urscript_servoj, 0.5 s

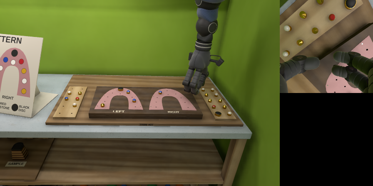R joints 87 34 -125 74 -54 7 -32, 865 -351 69, 0 0 -100, -96 27 0, 24, tips 0 -24 158, 15 23 160, -15 22 160. Torso joints 940. Base. Camera 9 -442 484, 82 33 -47, 39 -92 4
servoj([1.5134, 0.5914, -2.1779, 1.2832, -0.9360, 0.1149, -0.5540])
rq_move(215)
set_thumb([0.000, -0.024, 0.158])
set_index([0.015, 0.023, 0.160])
set_middle([-0.015, 0.022, 0.160])
set_torso([0.940])
set_base([0.000, 0.000, 0.0000])

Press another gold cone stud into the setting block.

servoj([1.4809, 0.6066, -2.1907, 1.1759, -0.9095, 0.1586, -0.6489])
rq_move(214)
set_index([0.015, 0.022, 0.160])
set_base([0.000, 0.000, -0.0004])
